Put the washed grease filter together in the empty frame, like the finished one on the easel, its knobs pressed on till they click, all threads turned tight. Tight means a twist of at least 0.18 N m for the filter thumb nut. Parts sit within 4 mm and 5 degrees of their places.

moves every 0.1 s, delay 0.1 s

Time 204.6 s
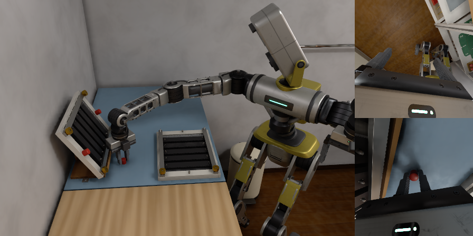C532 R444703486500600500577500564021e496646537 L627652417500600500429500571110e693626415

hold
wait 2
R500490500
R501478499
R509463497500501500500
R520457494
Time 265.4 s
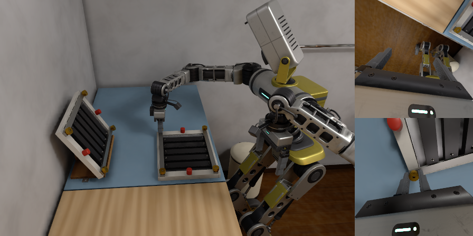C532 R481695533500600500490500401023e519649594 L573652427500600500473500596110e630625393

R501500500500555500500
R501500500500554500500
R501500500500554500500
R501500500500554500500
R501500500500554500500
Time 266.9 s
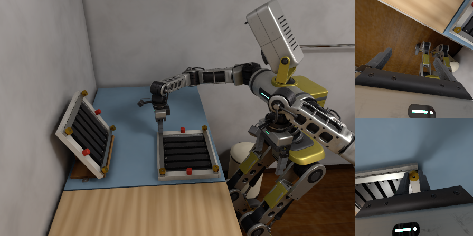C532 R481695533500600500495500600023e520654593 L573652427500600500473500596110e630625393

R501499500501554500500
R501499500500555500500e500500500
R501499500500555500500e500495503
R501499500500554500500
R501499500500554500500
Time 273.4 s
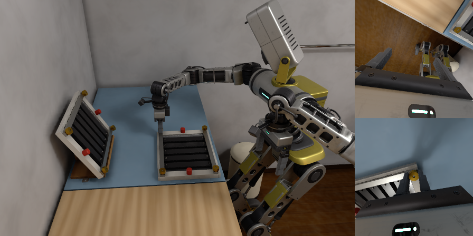C532 R481695533500600500508500600023e519653593 L573652427500600500473500596110e630625393

R501500500500557500500
R501500500500557500500
R501500500500556501500
R501501500500556501500
R501501500500557500500
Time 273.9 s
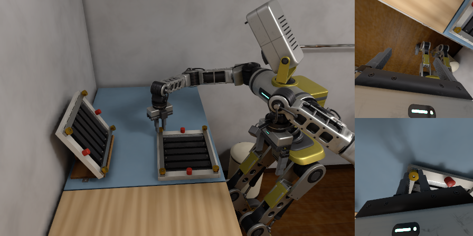C532 R481695533500600500590500544023e520655593 L573652427500600500473500596110e630625393

R501501500500553500500
R501500500500534500500
hold
hold
hold
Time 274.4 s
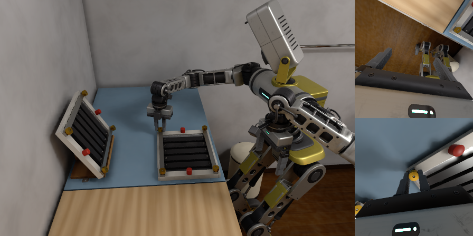C532 R481695533500600500597500474023e520657592 L573652427500600500473500596110e630625393

R501500500500477500510
R501500500500453500500
R501500500500443500500
R500500500500443500500
R499500500500443500500
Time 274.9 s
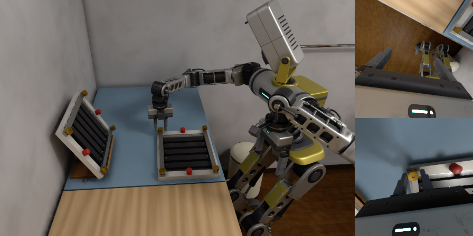C532 R482695533500600500596500527033e520656593 L574652427500600500473500596110e630625393

R499500500500443500500
R500500500500444500500
R500500500500444500500
R500500500500443500500
R500500500500443500500
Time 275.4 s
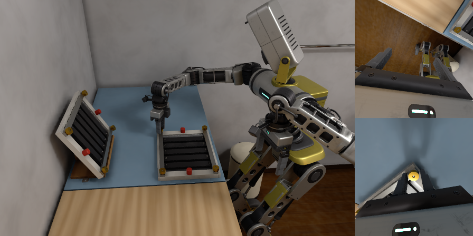C532 R482696533500600500526500597033e519653593 L574652427500600500473500596110e630625393

R500500500500444500500
R500500500500444500500
R500500500500443500500
R500500500500443500500
R500500500500443500500
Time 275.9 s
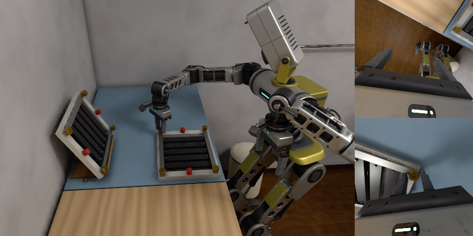C532 R482696533500600500430500571033e519651594 L574652427500600500473500596110e630625393

R500500500501444500500
R500500500501444500500
R500500500500443500500
R500500500500443500500
R500500500500443500500
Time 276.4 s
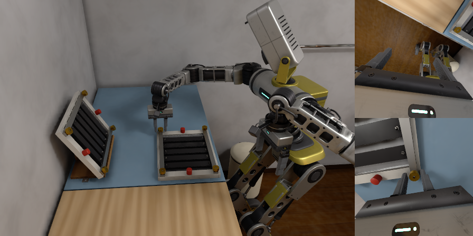C532 R482696533500600500403500476033e519650594 L574652427500600500473500596110e630625393

R500500500500444499500
R500500500500444499500
R500500500500443500500
R500500500500443500500
R500500500500443500500
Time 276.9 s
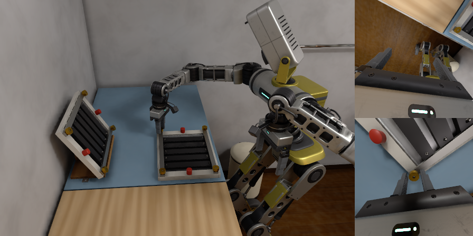C532 R482696533500600500472500404033e519648595 L574652427500600500473500596110e630625393

R500500500500444500500
R500500500500444500500
R500500500500447500500
R500500500500466500500
hold
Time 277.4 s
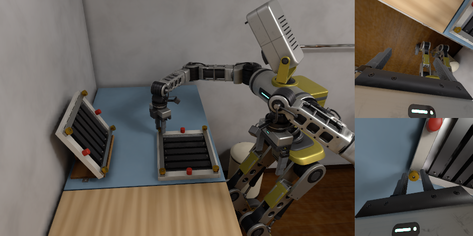C532 R482696533500600500567500426033e519647595 L574652427500600500473500596110e630625393

R500500500500498500500
hold
hold
R500500500500523500485
R500500500500546500500
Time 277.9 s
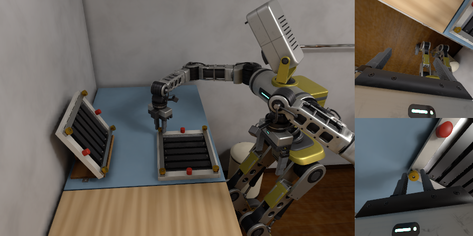C532 R482696533500600500575500434033e519647595 L574652427500600500473500596110e630625393

R500500500500556500500
R500500500500557500500
R500500500500557500492
R500500500500557500504
R500500500500557500500
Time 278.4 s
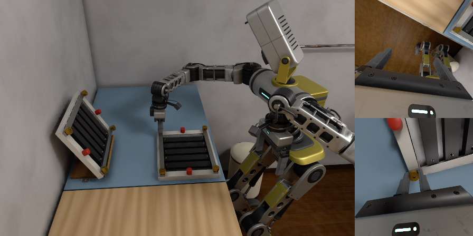C532 R482696533500600500490500401023e519649595 L574652427500600500473500596110e630625393

R500500500500557500500
R500500500500556500500
R500500500500556500500
R500500500500557500500
R501500501500557500500e500499501
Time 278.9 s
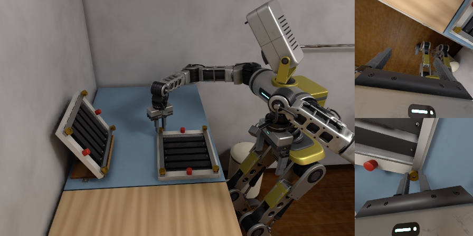C532 R481696533500600500409500458023e519650594 L573652427500600500473500596110e630625393

R501500501500557500500
R501501501500557500500
R501501500500557500500
R501501500500556500500
R501501500500556500500
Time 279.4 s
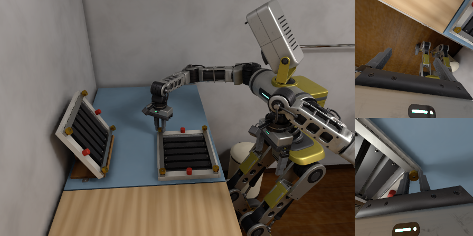C532 R481696533500600500418500557023e519651594 L573652427500600500473500596110e630625393

R501501500500557500500
R501501500500557500500
R501501500500556500500
R501501500500556500500
R501501500500557500500
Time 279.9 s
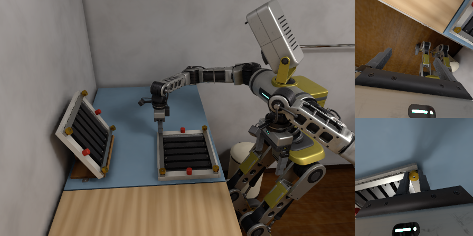C532 R481696533500600500508500600023e519653594 L573652427500600500473500596110e630625393

R501501500500557500500
R501501500500556500500
R501501500500556500500
R501501500500557500500
R501501500500557500500
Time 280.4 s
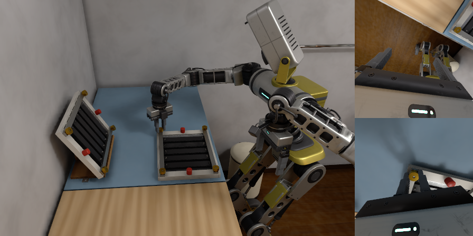C532 R481696533500600500590500544023e520655593 L573652427500600500473500596110e630625393

R501501499500553500500
R501501499500534500500
hold
hold
hold
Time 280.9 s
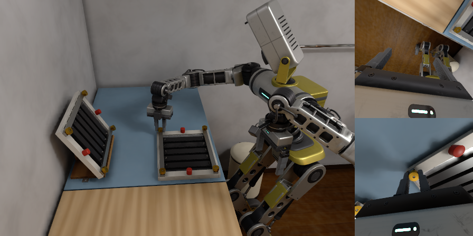C532 R481696533500600500597500474023e520657593 L573652427500600500473500596110e630625393

R500500500500500500500
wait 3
R500500500500477500510
R501501499500454500500
R501501499500445500500
R500500500500445500500
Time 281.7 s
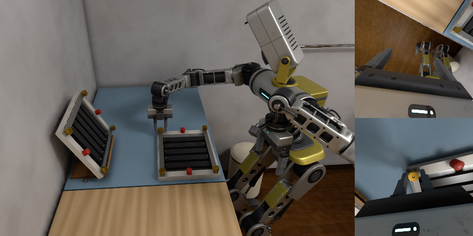C532 R482696533500600500599500516033e520656593 L574652427500600500473500596110e630625393

R499499501500445500500
R500500500500445500500
R500500500500445500500
R500500500500445500500
R500500500500446500500
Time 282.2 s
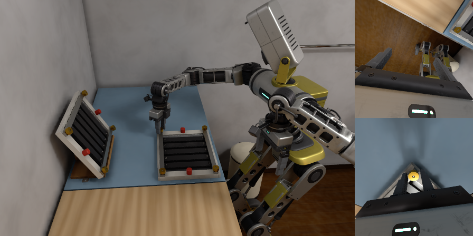C532 R482696533500600500539500592033e519654593 L574652427500600500473500596110e630625393

R500500500500446500500
R500500500500445500500
R500500500500445500500
R500500500500445500500
R500500500500445500500
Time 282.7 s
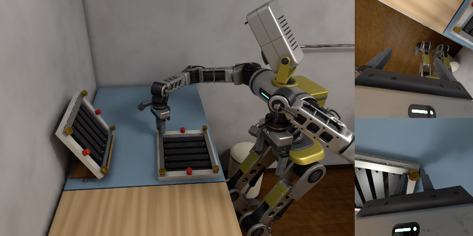C532 R482696533500600500444500583033e519652594 L574652427500600500473500596110e630625393

R500500500500445500500
R500500500500445500500
R500500500500445500500
R500500500500449500500
R500500500500467500500
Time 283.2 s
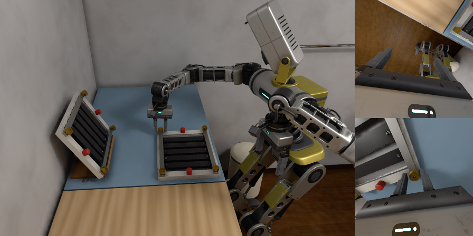C532 R482696533500600500400500497033e519650594 L574652427500600500473500596110e630625393

hold
hold
hold
R500500500500523500485
R500500500500545500500
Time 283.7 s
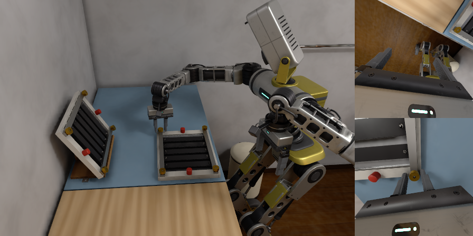C532 R482696533500600500402500481032e519650594 L574652427500600500473500596110e630625393

R500500500500555500500
R500500500500556500500
R500500500500556500491
R500500500499556500500
R501500500499556500500
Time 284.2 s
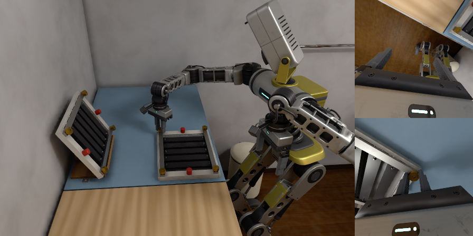C532 R481696533500600500431500572025e519651594 L573652427500600500473500596110e630625393

R501500500500555500500
R501500500500555500500
R501500500500556500500
R501500500500556500500
R501500499500555500500
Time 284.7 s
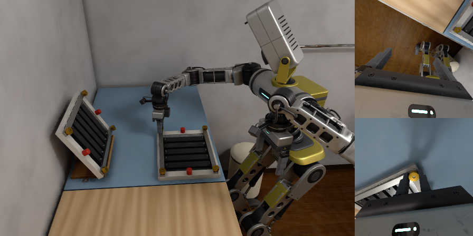C532 R481696533500600500525500597025e519653594 L573652427500600500473500596110e630625393

R501500499500550500500
R501500499500544500500
R501500499500541500500
R500500500500538500500
R500500501500525500500
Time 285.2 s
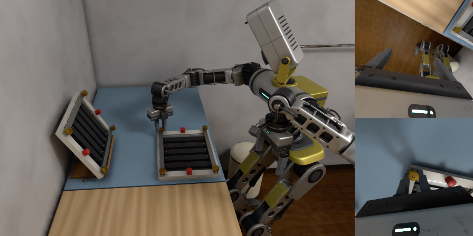C532 R482696533500600500589500545023e520656593 L574652427500600500473500596110e630625393

R500500501500510500504
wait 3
R500500501500501500500
hold
hold
R500500501500511500500
R500500501500519500500
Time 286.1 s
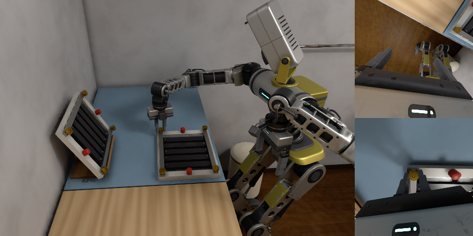C532 R482696533500600500595500532023e520656593 L573652427500600500473500596110e630625393

R500500501500515500500
R500500501500507500500
hold
hold
R500500500500502500510
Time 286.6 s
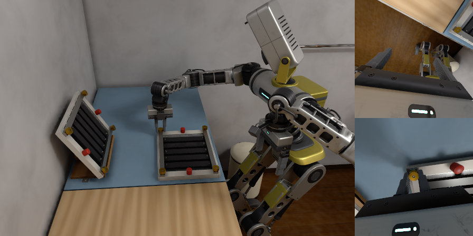C532 R482696533500600500599500515023e520657593 L573652427500600500473500596110e630625393

hold
hold
R500500500500500500500
R501495500
R501487500
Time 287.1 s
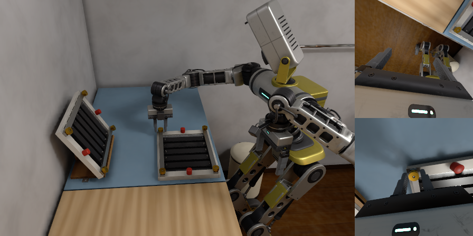C532 R482696533500600500599500514033e520657593 L574652427500600500473500596110e630625393

R505476502e498483505
R513465504e498471510
R523458508500500500526e501464517
R532459511e505461523
R536463514e510462525
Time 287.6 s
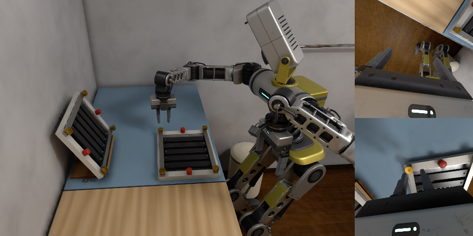C532 R487682535499600500599501514035e520646597 L573652427500600500473500596110e630625393

R537465514e512464523
R532471511e512470519
R523480508e510477513
R513489505e506487507
R506496502e502494501
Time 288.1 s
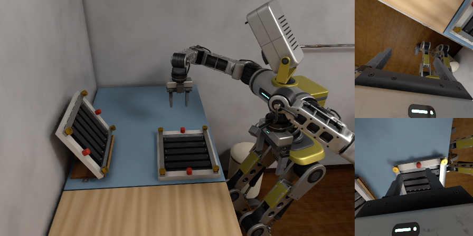C532 R504665541499600500599501513059e525629608 L574652427500600500473500596110e630625393

hold
hold
hold
hold
hold
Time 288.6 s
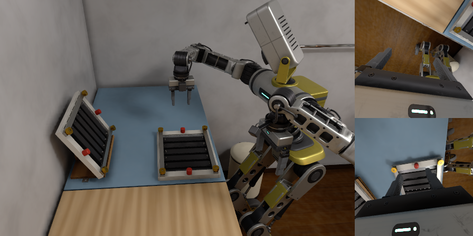C532 R505664542500600500599500514059e526627609 L574652427500600500473500596110e630625393

hold
hold
hold
hold
hold
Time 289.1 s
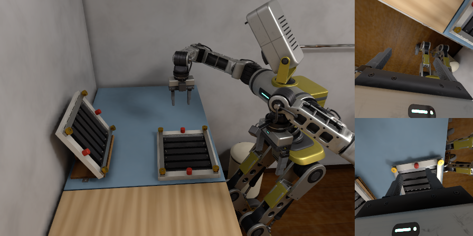C532 R505664542500600500599500514059e526627608 L574652427500600500473500596110e630625393

done
